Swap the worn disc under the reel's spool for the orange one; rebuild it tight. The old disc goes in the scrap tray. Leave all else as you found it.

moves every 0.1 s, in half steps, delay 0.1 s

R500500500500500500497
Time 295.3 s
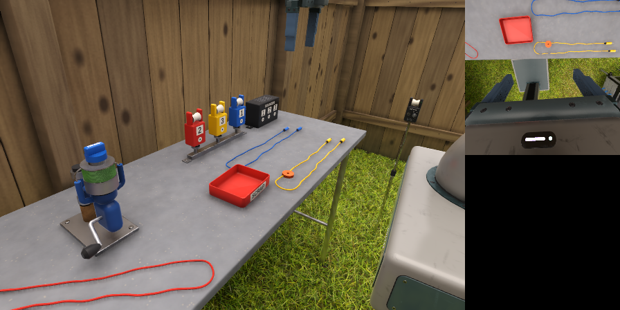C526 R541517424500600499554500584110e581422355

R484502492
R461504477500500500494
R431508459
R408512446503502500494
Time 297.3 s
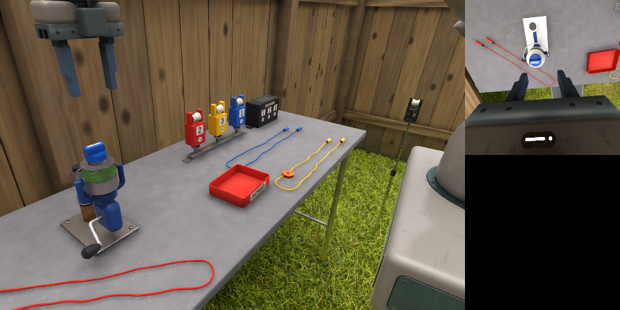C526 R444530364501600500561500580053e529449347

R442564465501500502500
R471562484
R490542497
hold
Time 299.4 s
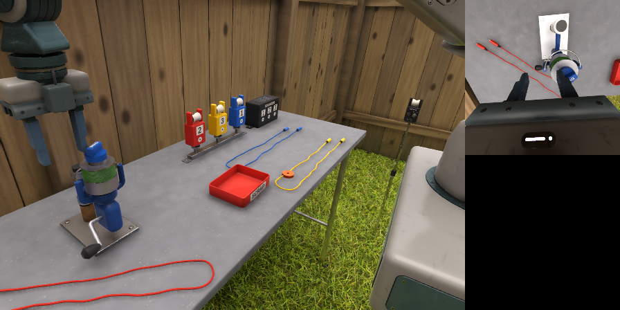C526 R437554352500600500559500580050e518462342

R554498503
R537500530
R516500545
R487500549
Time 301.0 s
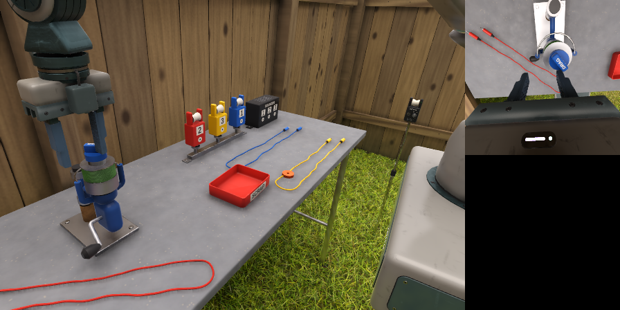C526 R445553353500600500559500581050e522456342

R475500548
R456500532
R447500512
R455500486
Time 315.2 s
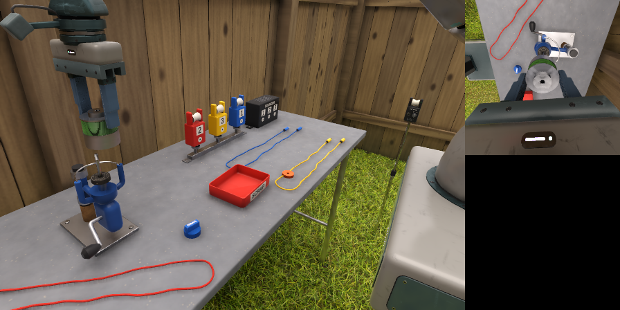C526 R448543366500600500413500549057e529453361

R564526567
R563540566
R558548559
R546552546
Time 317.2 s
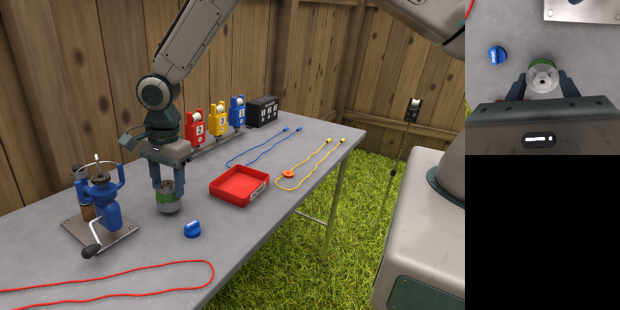C526 R468593387500600500413500549057e526468377

hold
hold
R500500500
R500504500
R500506500
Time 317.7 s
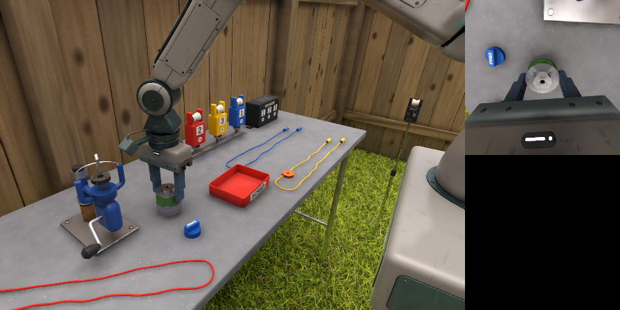C526 R468595387500600500413500549057e524470378

R501508502
R501508502
R500508500
R500498500
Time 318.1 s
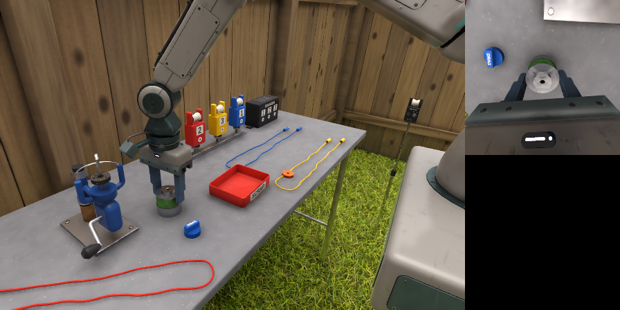C526 R468596387500600500413500549057e524471378

hold
hold
hold
hold
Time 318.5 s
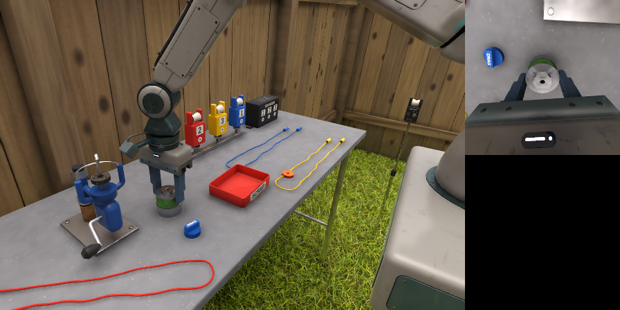C526 R468596387500600500413500549057e524471378

R500500500
R500500500500500500517
hold
hold
hold
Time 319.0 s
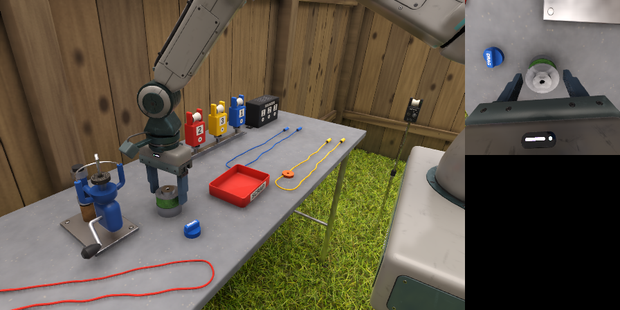C526 R468596387500600500413500549074e524471378

R500488500
R500464500
R500434500
R500406500
R495386494500500500490
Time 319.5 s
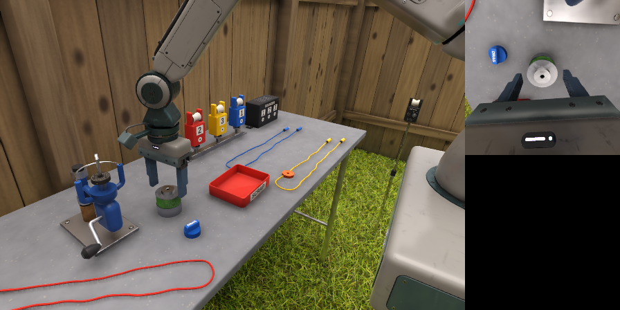C526 R468589387500600500413500549074e527466377

R487378485
R472384471500500500483
R454398454
R438416436500500500491
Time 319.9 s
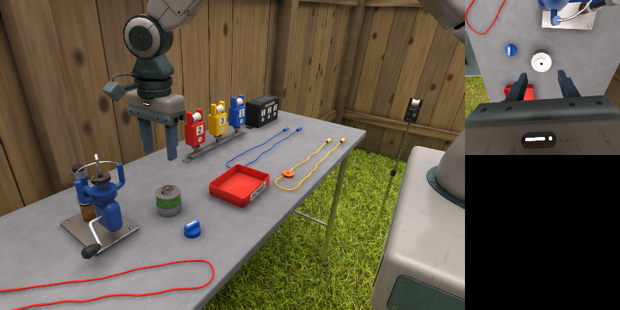C526 R465565384500600500413500549055e534454372

R426440423
R425466421
R431494429
R447522447
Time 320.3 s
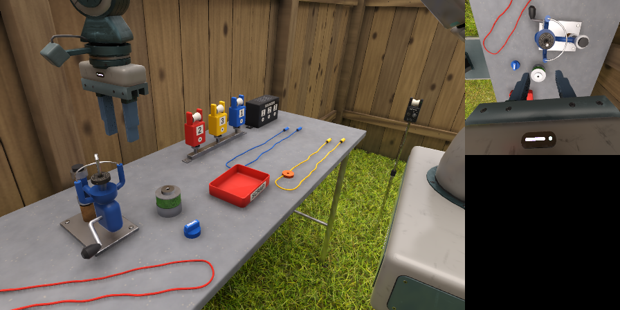C526 R451551369500600500413500549046e530454364

R472554471
R490568490
R499562498
R500548500
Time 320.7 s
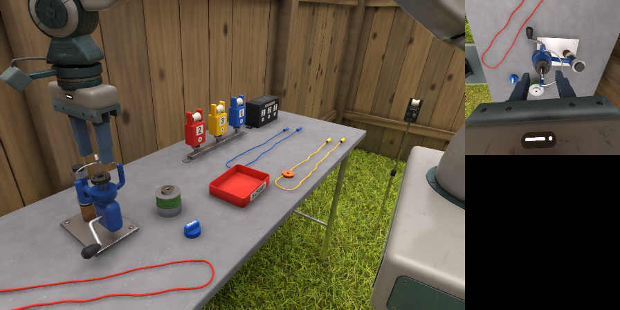C526 R444560362500600500413500549046e522462361

R500538500
R500528500
hold
R501502502
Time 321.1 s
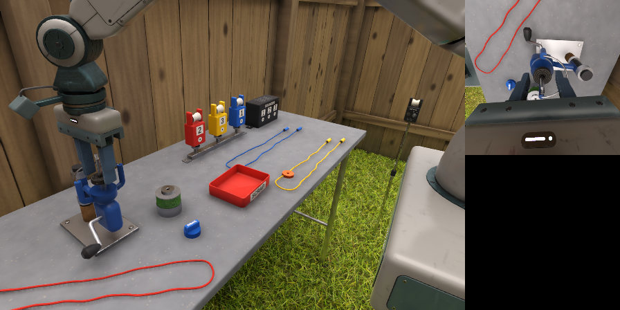C526 R444569362500600500413500549046e520466361

hold
hold
hold
hold
R498500501500500500460
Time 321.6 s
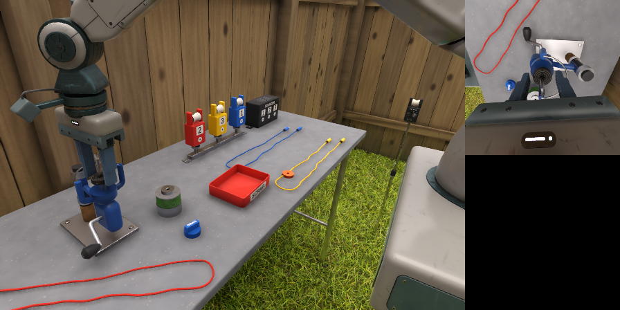C526 R444569362500600500413500549046e520466361

R498500501500500500460
R498500501500500500467
hold
R498496501
R498476501
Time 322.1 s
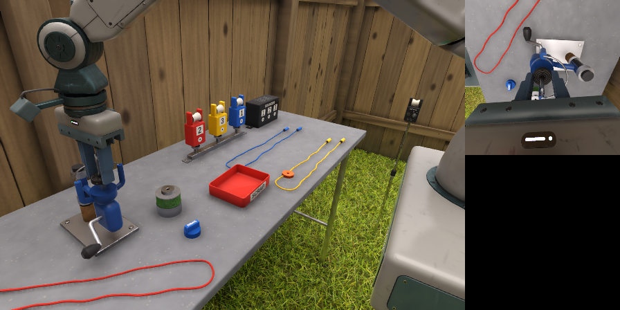C526 R444569362500600500413500549032e519466361

R498452501
R498436501
R501432502
R510440507
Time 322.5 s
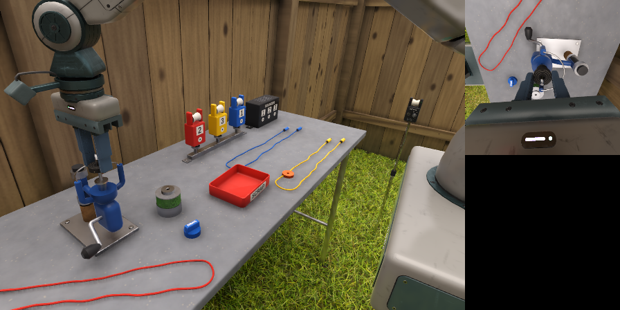C526 R444561362500600500413500549032e522463361

R525452517
R552474537
R576496553
R597516568
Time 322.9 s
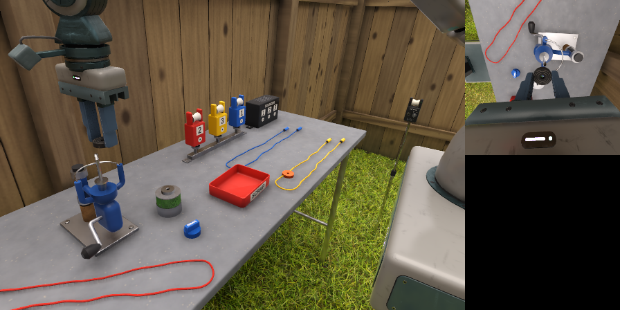C526 R449552365500600500413499549032e528455362

R605528572499500498500
R607534573
R606538574
R606540574
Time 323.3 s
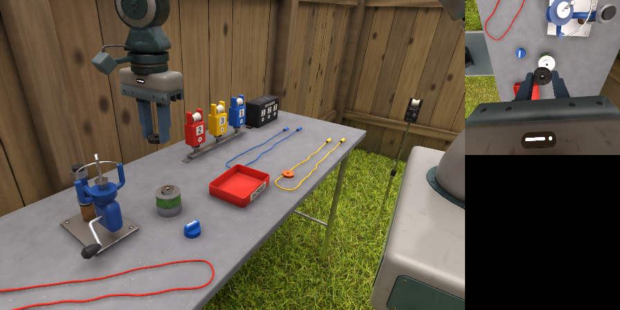C526 R470557380500600500413500549032e540447370

R606540574
R605540572
R603542573
R597556568
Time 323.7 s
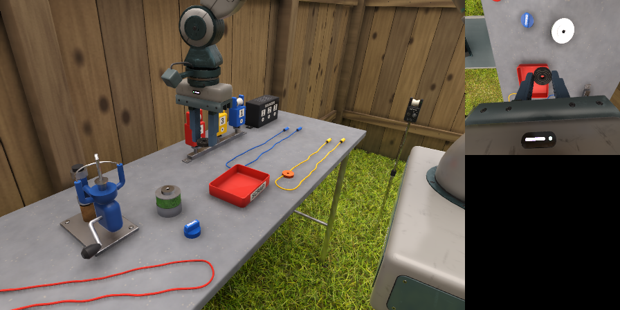C526 R491565395500600500413500549032e550443377

R586570561
R562590541
R535596524
R514582509
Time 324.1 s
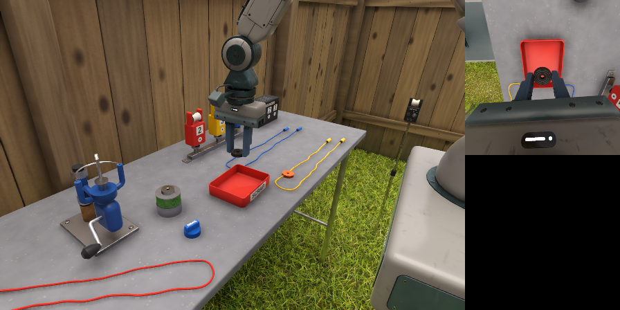C526 R509579407500600500413500549032e553448388

R504556505
R500528500
R502510499
hold
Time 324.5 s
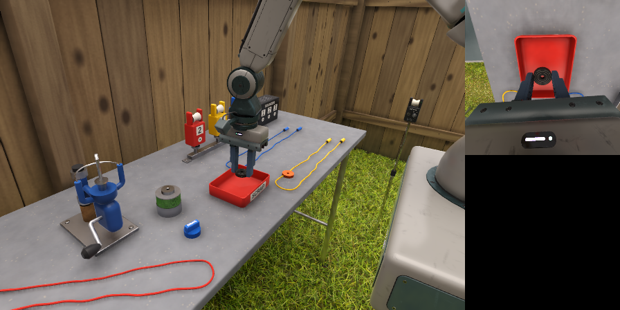C526 R511592409500600500413500549032e548456392

hold
R498522501
R498546501
R500552500
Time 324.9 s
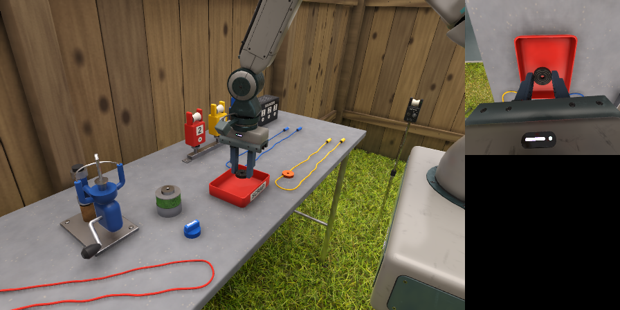C526 R511595409500600500413500549032e545459393

R500538500
R502518499
R500506500
hold
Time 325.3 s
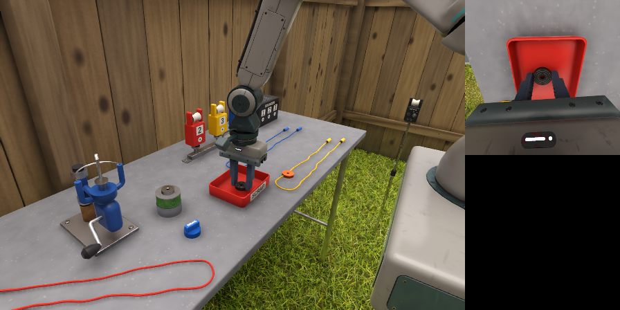C526 R511602409500600500413500549032e543463394

R500500500
hold
R500504500
R500508500
R500510500
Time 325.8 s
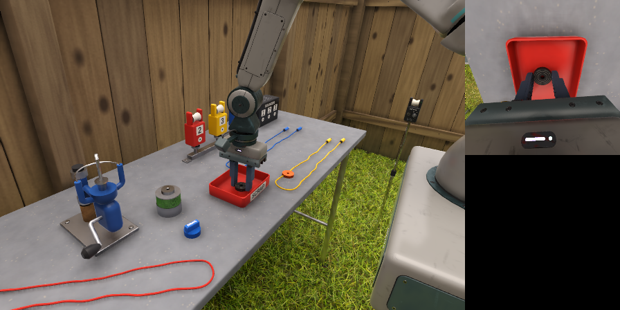C526 R511603409500600500413500549032e543463395

R500508500
R500508500
R500500500
hold
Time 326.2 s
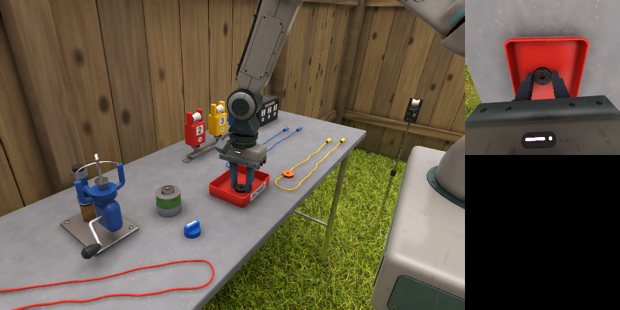C526 R510604409500600500413500549032e542465395

hold
hold
hold
hold
R500500500500500500514
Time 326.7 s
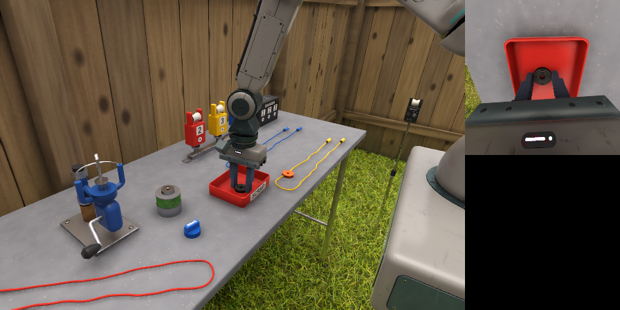C526 R510604409500600500413500549032e542464395

hold
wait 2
R500496500
R500476500
R503450500
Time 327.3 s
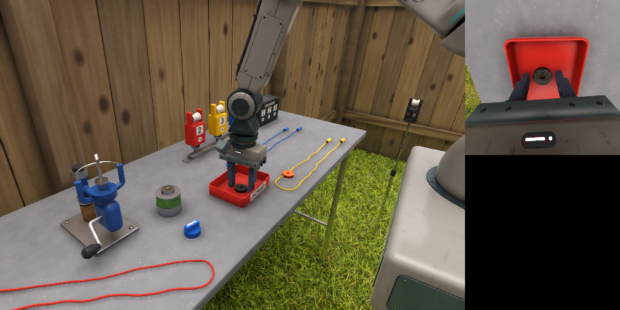C526 R510604409500600500413500549046e542464395

R513428508
R530422518
R559444536
R587474555500500500503
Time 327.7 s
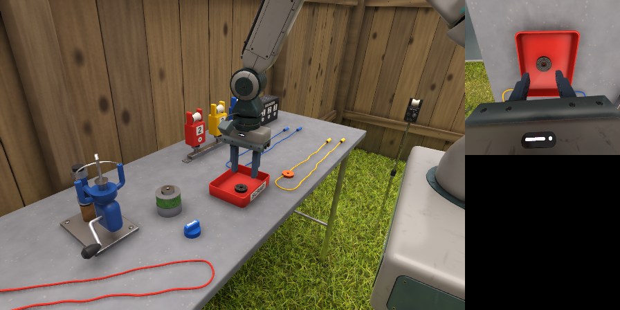C526 R513591410500600500413500549046e550454393

R604494565
R608500567
R601514560
R588532552
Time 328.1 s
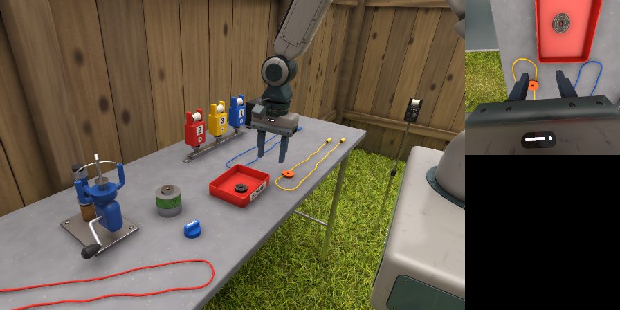C526 R533587423500600500413500549049e566451399

R558544535
R527546517
R508532504
hold
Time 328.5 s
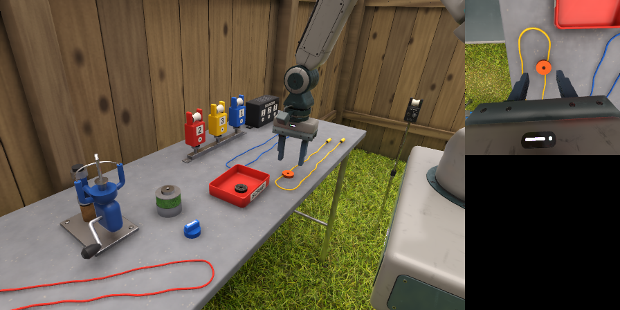C526 R546595430500600500413500549049e573456407

R500502500502500499500
hold
hold
R496518501
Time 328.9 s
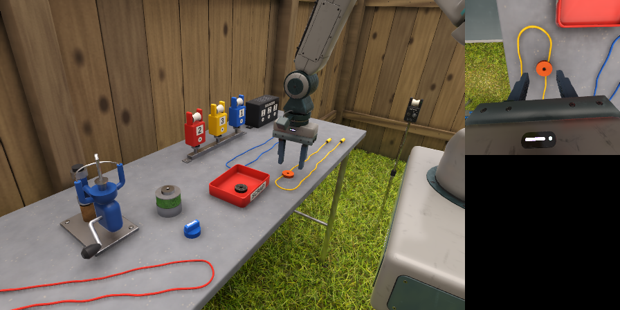C526 R546597430500600501413500549049e571457407

R493536500
R493540500
R498530501
R500514500
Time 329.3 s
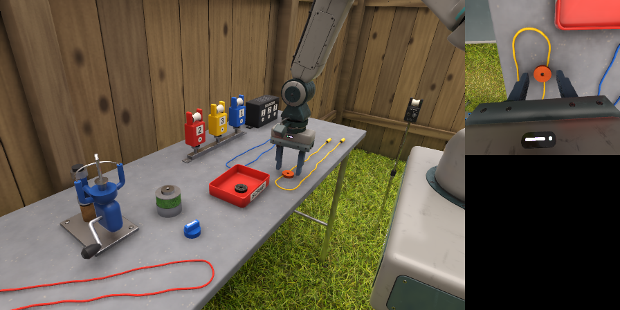C526 R545603431500600500413500549049e567463410

R500506500
hold
hold
hold
R501498502500500500460
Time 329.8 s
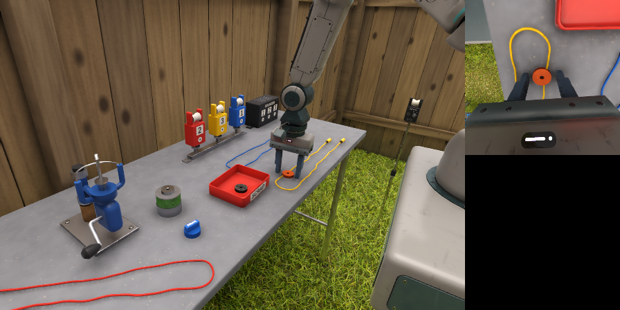C526 R545605431500600501413500549049e567464410

R501498502500500500460
R501500502500500500460
hold
R500498500
R500484500
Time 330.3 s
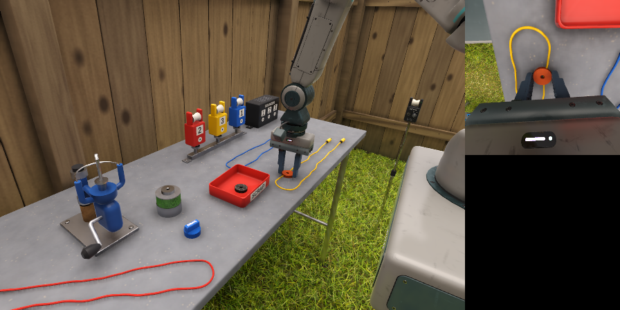C526 R545604431500600500413500549032e567463410

R500468500
R499458498
R499460498
R500474500497500500500
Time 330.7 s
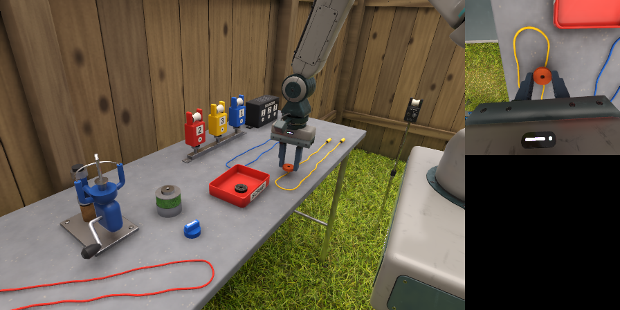C526 R545598431500600501413500549032e570459408

hold
hold
hold
R499474498
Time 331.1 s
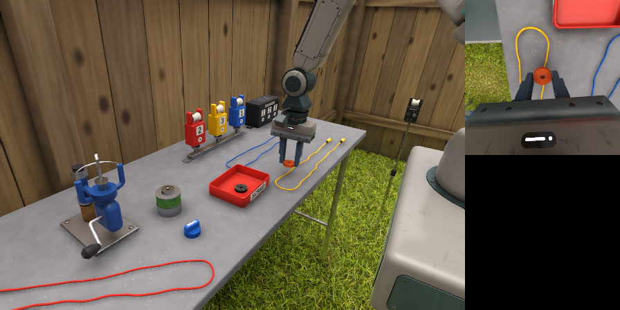C526 R545596431500600499413501549032e572457407

R494446495
R477420485
R456414470
R430424455
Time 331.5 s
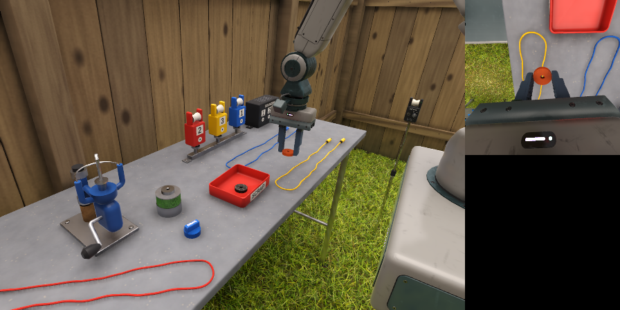C526 R542584429500600500413500549032e575451403

R412442440500500500500
R402458433
R398464431
R398466431
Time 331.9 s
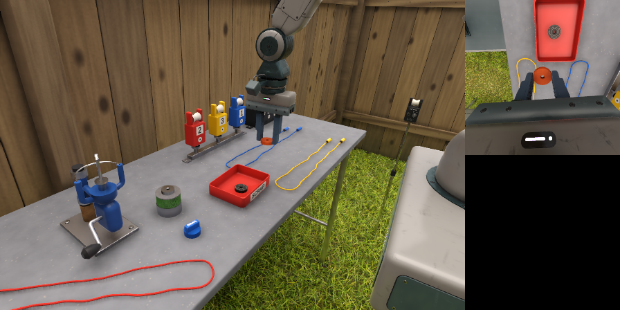C526 R521571415501600500413500549032e566442389

R398466431e450492455
R398468431
R398468431
R398466431
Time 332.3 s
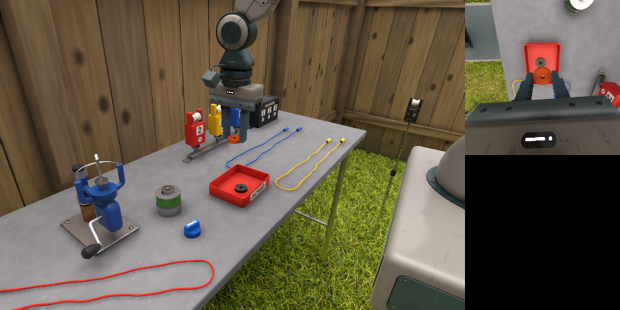C526 R503565402501600500413501549032e558441382

R398466431
R399466430
R400468432
R399466433
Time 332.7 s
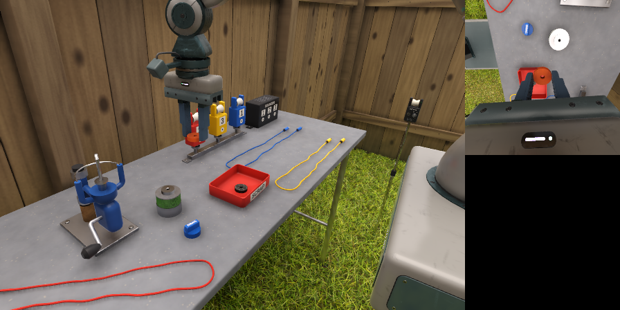C526 R482558388501600500413501549032e549443375

R398468431
R397470429
R399476430
R403486435
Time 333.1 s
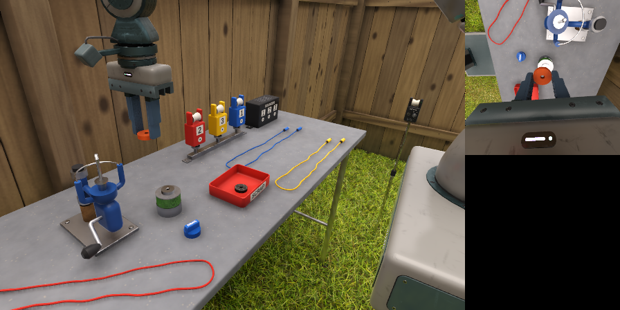C526 R460552373501600500413501549032e537448369

R413496442
R438510459
R464518474
R485516489
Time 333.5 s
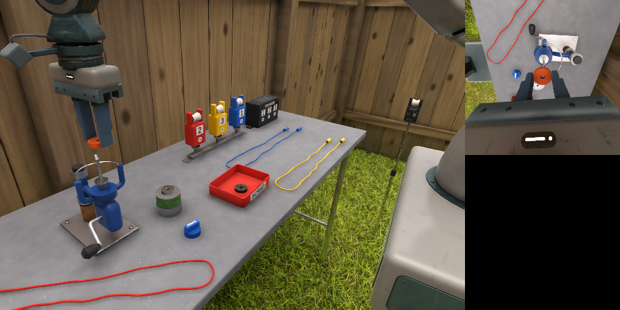C526 R444552362501600500413501549032e525459362

hold
R500500500501500502500
hold
hold
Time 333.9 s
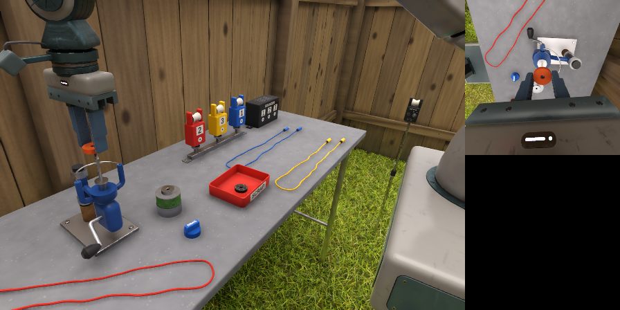C526 R444553362500600500413500549032e524460362

hold
R501504502
R502510503
R502512503
R501512502
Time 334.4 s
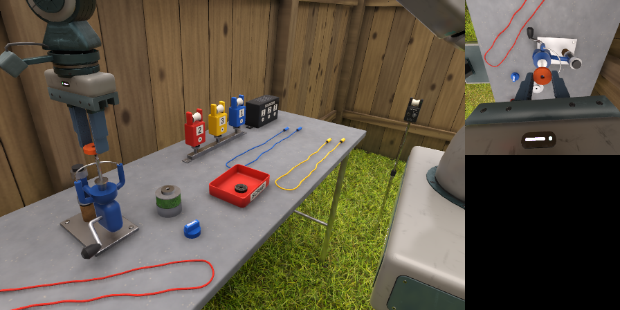C526 R444554362500600500413500549032e524460362

R500512500
R500512500
R500512500
R500512500
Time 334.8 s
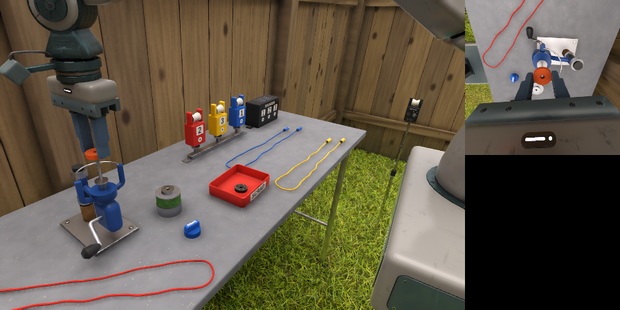C526 R444557362500600500413500549032e523461362

R500512500
R500512500
R501512502
R501512502
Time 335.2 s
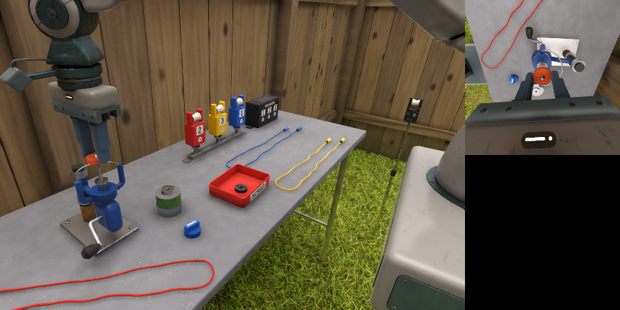C526 R444559362500600500413500549032e523462362

R501512502
R500512500
R500512500
R500512500
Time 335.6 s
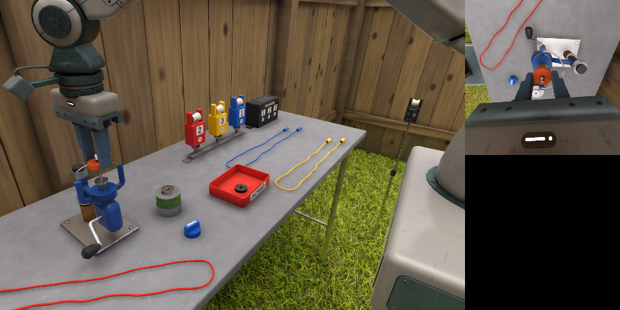C526 R444562362500600500413500549032e522463363

R500512500
R500510500
R500510500
R501512502
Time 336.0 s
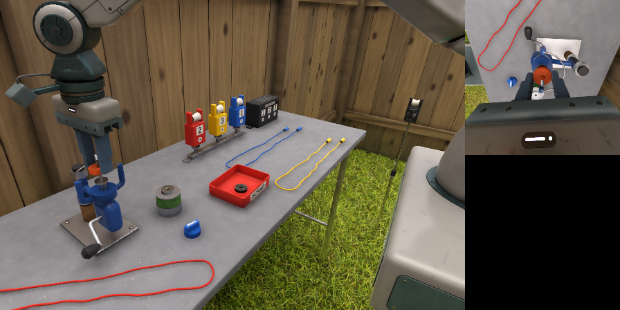C526 R444564362500600500413500549032e521464363

R501512502
R500512500
R500512500
R500512500
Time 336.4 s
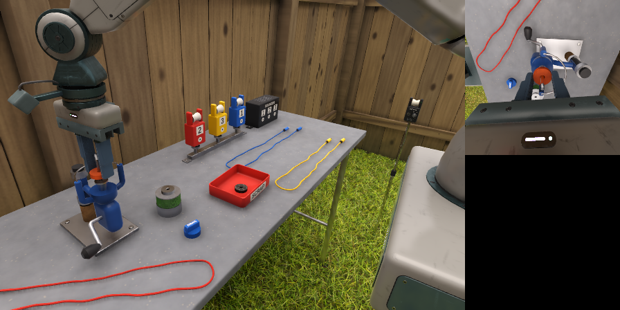C526 R444567362500600500413500549032e521465363

R500512500
R500510500
R500506500
R500504500
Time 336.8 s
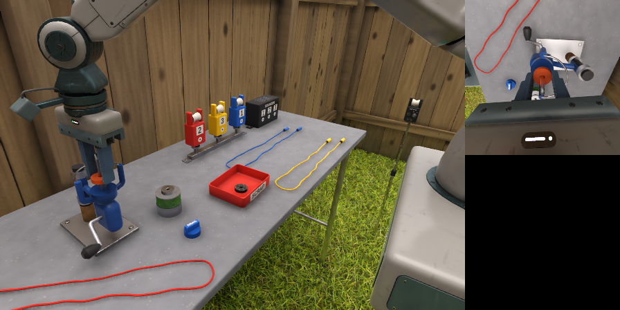C526 R444569362500600500413500549032e520467363

R500504500499500498500
hold
hold
R500502500500500500513
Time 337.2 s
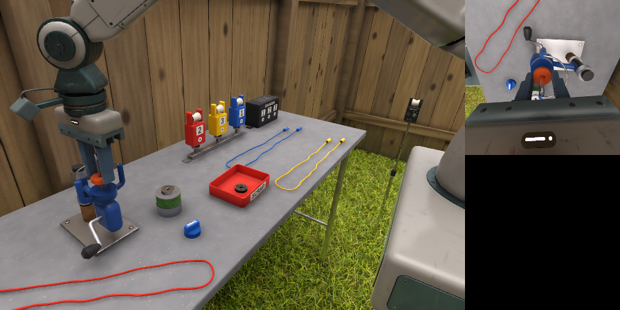C526 R444569362501600500413501549032e520467363

R500496500
R500474500
R502448499
R503426500
